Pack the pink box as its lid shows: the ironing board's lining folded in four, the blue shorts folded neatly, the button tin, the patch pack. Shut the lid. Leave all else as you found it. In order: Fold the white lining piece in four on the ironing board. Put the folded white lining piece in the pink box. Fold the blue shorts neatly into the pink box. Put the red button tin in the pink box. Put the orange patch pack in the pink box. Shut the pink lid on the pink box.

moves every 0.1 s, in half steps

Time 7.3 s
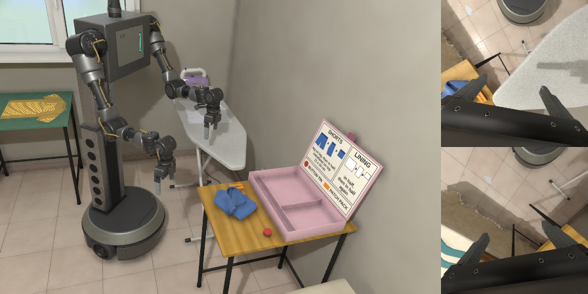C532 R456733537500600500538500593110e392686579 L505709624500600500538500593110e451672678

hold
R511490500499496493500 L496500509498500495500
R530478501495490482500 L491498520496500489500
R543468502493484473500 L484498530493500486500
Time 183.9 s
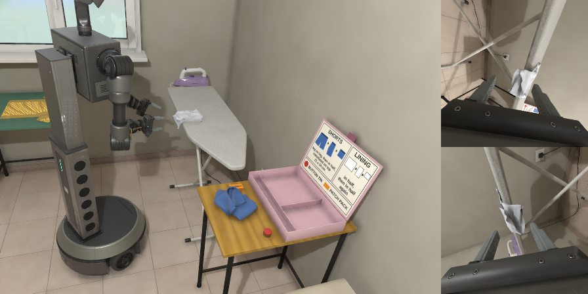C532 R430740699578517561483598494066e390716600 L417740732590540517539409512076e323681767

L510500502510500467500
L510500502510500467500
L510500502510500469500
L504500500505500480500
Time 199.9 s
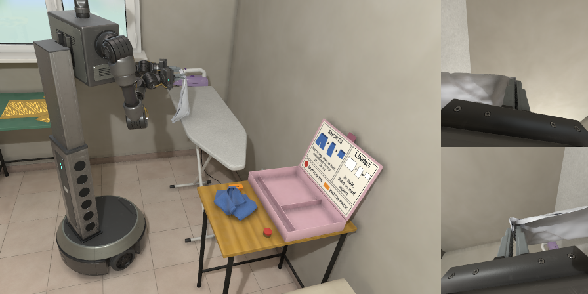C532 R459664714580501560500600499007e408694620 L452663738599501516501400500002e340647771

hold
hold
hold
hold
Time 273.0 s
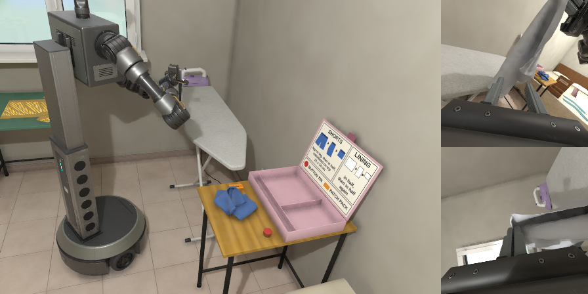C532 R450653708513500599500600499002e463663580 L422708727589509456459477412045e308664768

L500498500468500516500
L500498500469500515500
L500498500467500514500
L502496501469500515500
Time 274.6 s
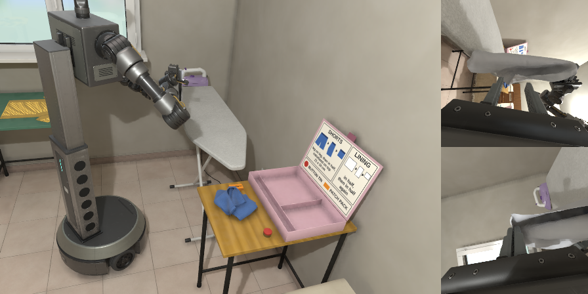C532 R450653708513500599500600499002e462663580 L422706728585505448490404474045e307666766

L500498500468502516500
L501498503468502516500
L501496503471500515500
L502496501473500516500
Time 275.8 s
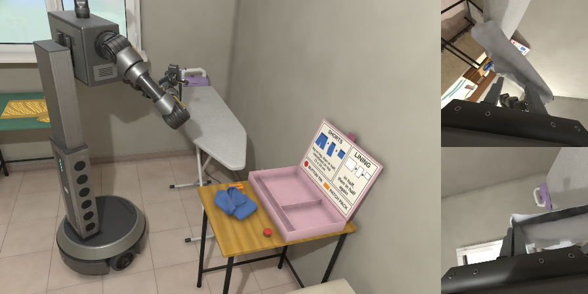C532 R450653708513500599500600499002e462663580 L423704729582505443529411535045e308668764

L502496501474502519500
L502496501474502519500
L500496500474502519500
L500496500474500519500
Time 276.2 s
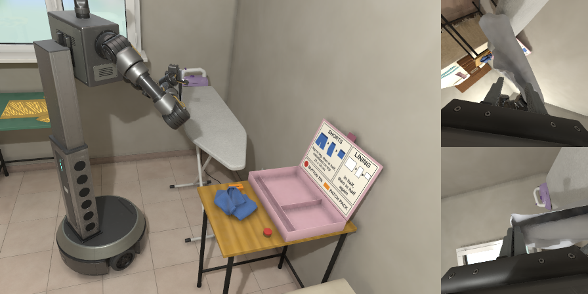C532 R450653708513500599500600499002e462663580 L423703729580505441541424550045e309669763

L502498501474500519500
L503498499475502517500
L503496499475502517500
L502496501474502519500
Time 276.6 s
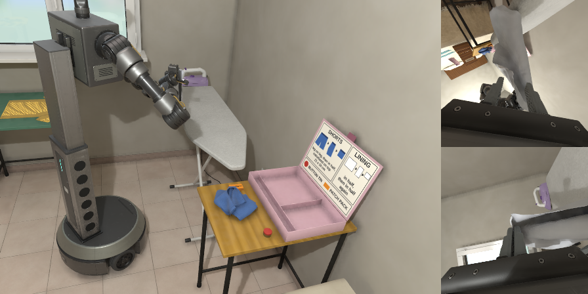C532 R450653708513500599500600499002e462663580 L424703729579504439551441563045e310669762

L500496500472502518500
L500496500472502518500
L500498500474502519500
L502496501474502519500
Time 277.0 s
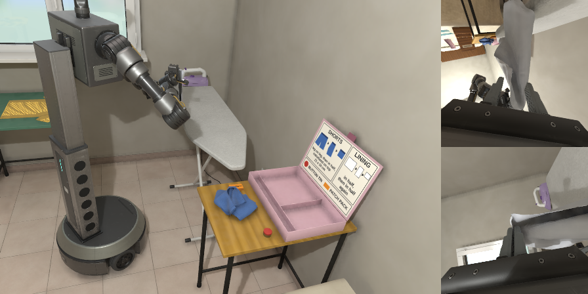C532 R450653708513500599500600499002e462663580 L424702729578503438559463572045e311670762

L502496501474502519500
L502496501474502519500
L502496501474502519500
L500496500474502519500
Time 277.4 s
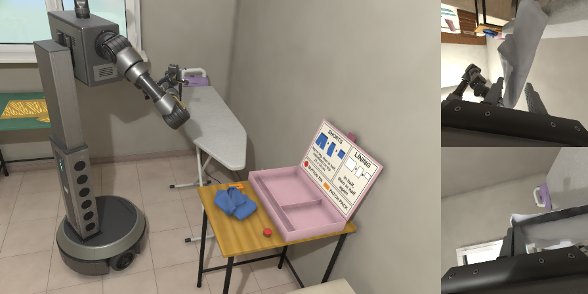C532 R450653708513500599500600499002e462663580 L424701729577502436563486576045e312671761

L500498500475502517500
L501498498484500510500
hold
L500500500
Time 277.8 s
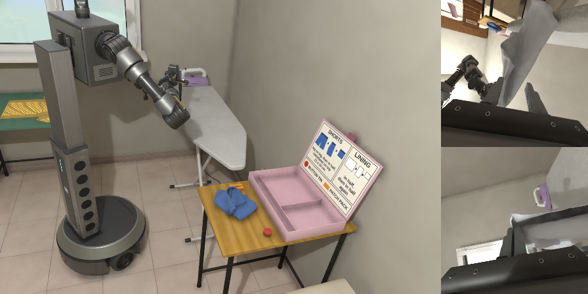C532 R450653708513500599500600500002e462663580 L424701729577500436564501577045e312672760

hold
L503500499500502500497
L512504488500510500500
L523508478500520500500
L528510471500524500500
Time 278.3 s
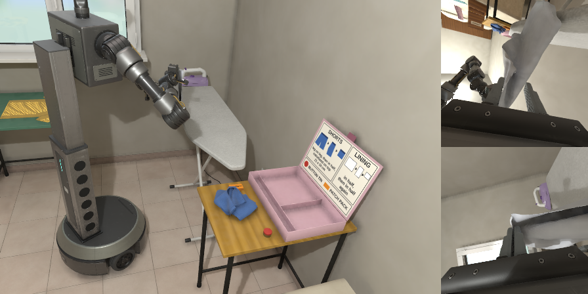C532 R450653708513500599501600499002e462663580 L427702727572500430570501572042e319670760

L528510471500522500500
L526506472502514501500
L521502472502508501500
L519500473500504500500
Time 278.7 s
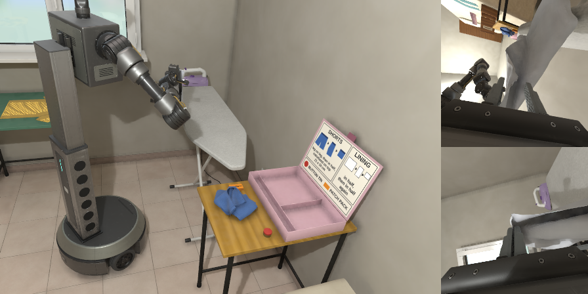C532 R451653708513500599500600500002e462663580 L432703721563500423577501563042e332666759

L519502473500502500497
L521502472500504500500
L520502476
L514500484
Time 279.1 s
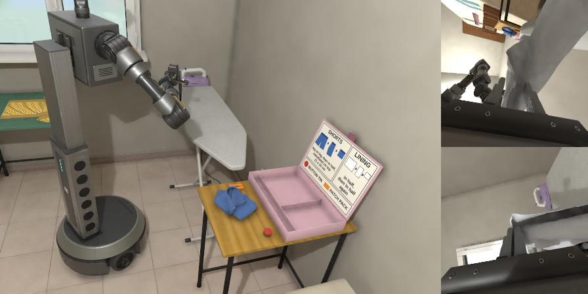C532 R450653708513500599500600499002e462663580 L437704715561500421579501561039e338666756

hold
hold
hold
hold
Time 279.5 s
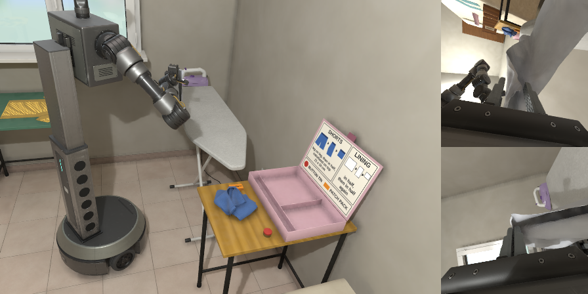C532 R450653708513500599501600499002e462663580 L437704714561500421579501561039e338667756

hold
hold
hold
hold
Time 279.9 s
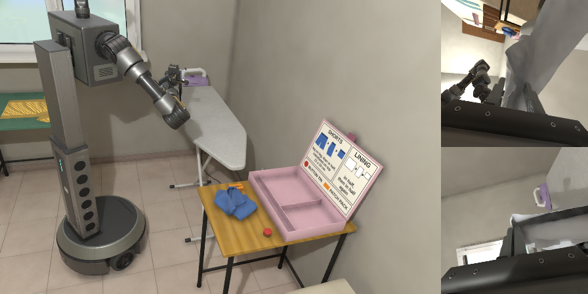C532 R450653708513500599500600500002e462663580 L437704714561500421579501561039e338667756

hold
hold
hold
L500500500500500500461
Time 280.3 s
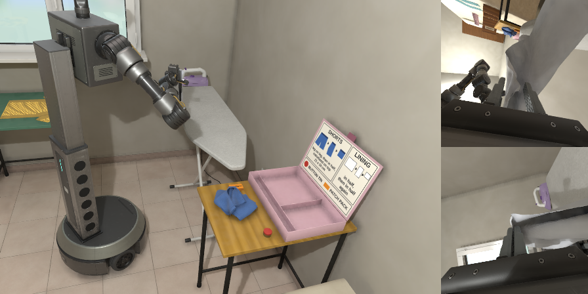C532 R450653708513500599500600499002e462663580 L437704714561500421579501561039e338667756

hold
hold
hold
hold
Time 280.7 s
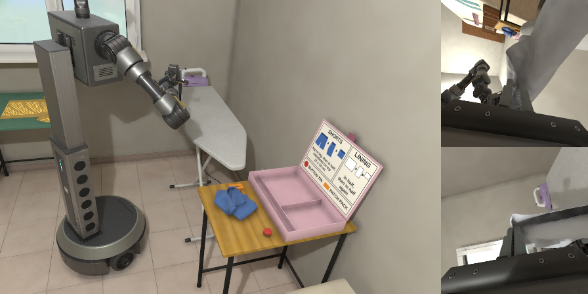C532 R450653708513500599500600499002e462663580 L437704714561500421579501561003e338667756

hold
hold
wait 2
R500500496502504501500 L495488506508492493500
R502500490502510501500e488512497 L492476512515482487500
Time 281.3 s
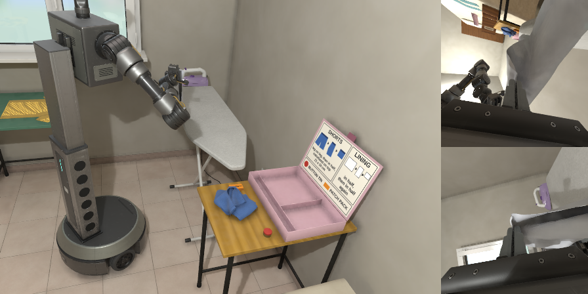C532 R451653708514500599500600500002e462664580 L437703715563501422578498563002e336667756

R502498486500512500500e484516497 L488472517517476486500e425518514
R501498487500514500500e479520497 L489470519518476484500e431516511
R503498488500514500500e476526500 L490470517518476484500e438516505
R506500487500512500500 L492470518518476484500
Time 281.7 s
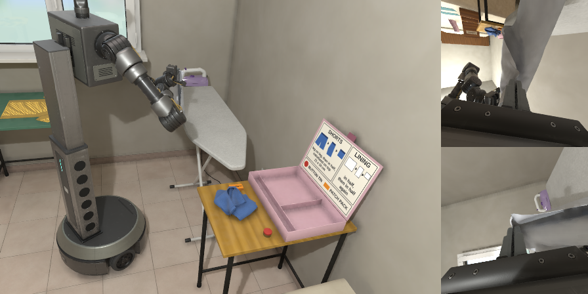C532 R451653705523500597500600500002e458668579 L435697718576503435565481574002e321671759

R507500485500512500500 L492470518518476484500
R504500486500514500500 L492470518518476484500
R504500486501514498500 L490468517518476484500
R504498486501512498500 L489468519518478484500
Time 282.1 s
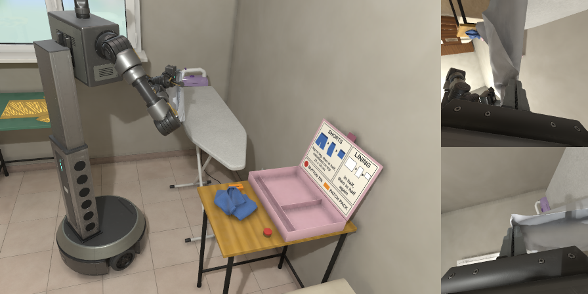C532 R452653702532500595500600500002e452673579 L433690722586502449548463580002e311673758

R503500488500512500500 L494472519521480488500
R504502491499512502500 L498474519524482491500
R506502492499512502500 L501474518527482495500
R506502492500512500500 L502472521527482495500
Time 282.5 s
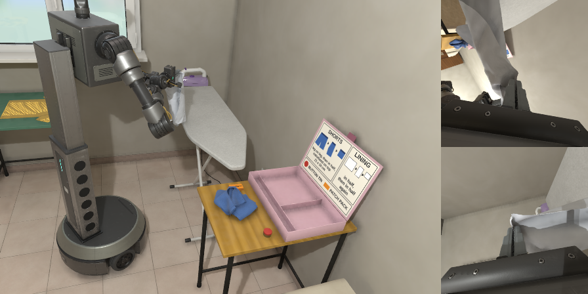C532 R453653700540501592500600499002e445679581 L432684726592503462534447578002e305674758

R504502491500510500500 L500474520527482495500
R504502491497510501500 L500472520527482493500
R506502492497512501500 L500472520527484493500
R506502492500512500500 L499472522527484495500
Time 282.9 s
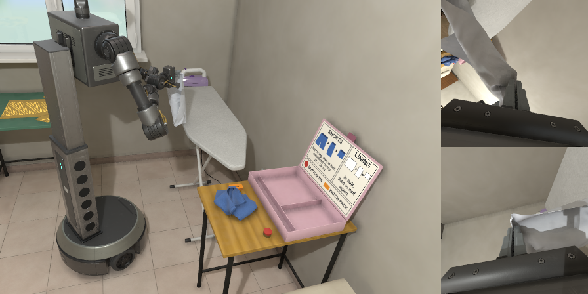C532 R454654698547502588499600498002e437684583 L433678731597505475522430569002e303673759

R504502491500512500500 L499474522527482495500
R504502491499512502500 L498474519527482495500
R504500491497512501500 L498472519527482493500
R504500491498512499500 L498470519527484495500
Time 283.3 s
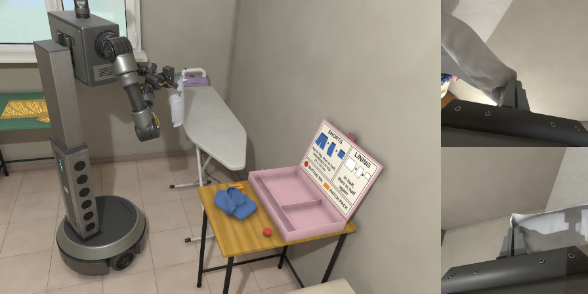C532 R455654696554503584498600497002e427689587 L432673735599504488510417555002e302674758

R506502492499510502500 L501472518527484499500
R506504492499510502500 L503472517528484502500
R506502492497512501500 L504472515527484503500
R504502491497512501500 L503472512529486504500
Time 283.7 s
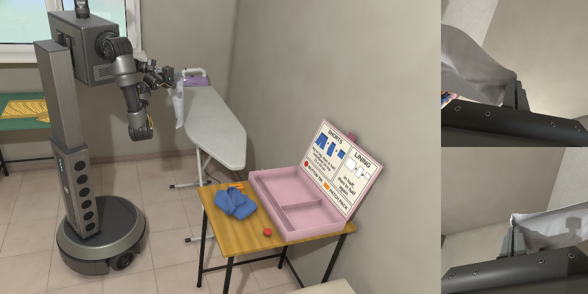C532 R456655694561505579497600496002e418693591 L433667739600506501506408538002e303674758

R503502493499510502500 L502472514529486504500
R503502493499510502500 L502472514526484505500
R506502492497510501500 L504470515526484505500
R507502490497512503500 L504470515528484506500
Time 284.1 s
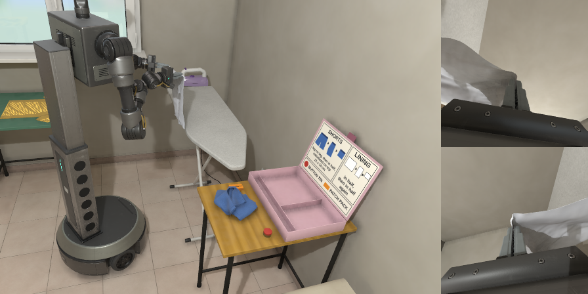C532 R457655693566507575496600495002e409695596 L433661742599509513506402520002e307675756

R506502492498512504500 L502470514529484504500
R503502493497510501500 L500474513527486503500
L500484509516490503500
hold
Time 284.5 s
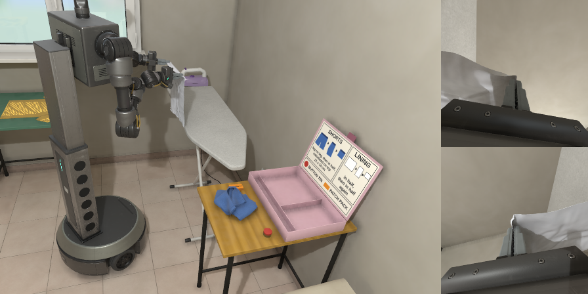C532 R458655691571509570494600493002e401696601 L434656744597508523508400503002e311677753

hold
hold
hold
hold
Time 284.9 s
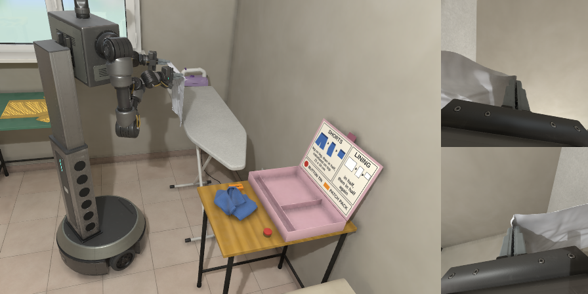C532 R458656691571509570494600493002e401696601 L434656744597509524508400503002e312678753

hold
hold
hold
R501500498
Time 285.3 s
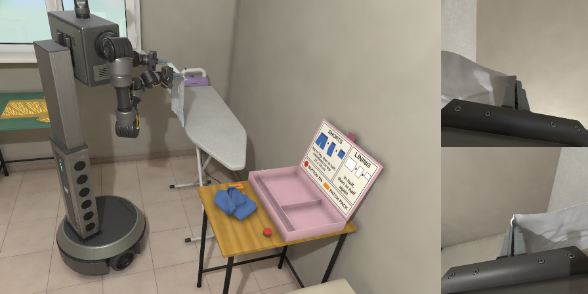C532 R458656691571509570494600493002e401696601 L434656744597509524508400503002e312678753

hold
hold
hold
hold
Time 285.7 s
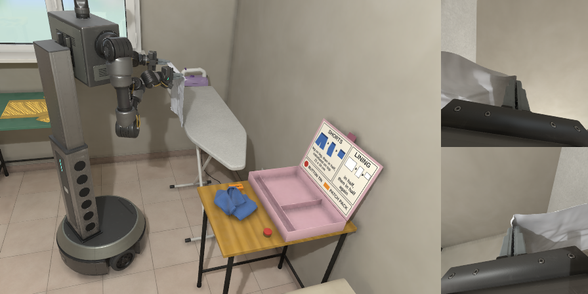C532 R458656691571509570494600493002e401696601 L434656744597509524508400503002e312678753

hold
hold
hold
hold
hold
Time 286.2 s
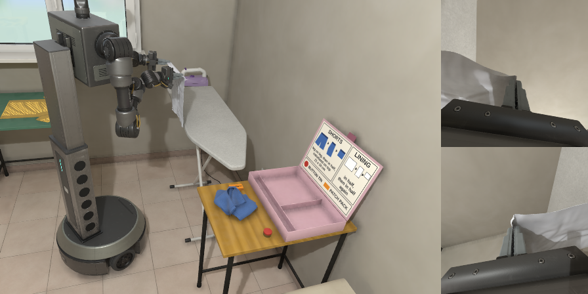C532 R458656691571509570494600493002e401696601 L434656744597509524508400503002e312678753

R502514496 L506512501
R503528493e524496461 L512528499
R506536492e530494454 L517536497e505508489
R508534493e527492460 L520534496
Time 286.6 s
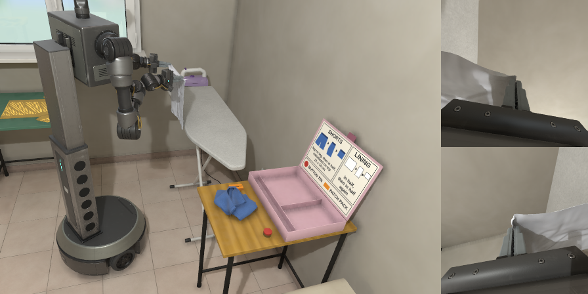C532 R459660691571509570494600493002e404696595 L436660744597508524508400503002e312679751

R516522499500502500500 L527522503
R526510505500504500500 L536510512
R533502510 L544502515
R532502512500504500500 L544502515500500500500
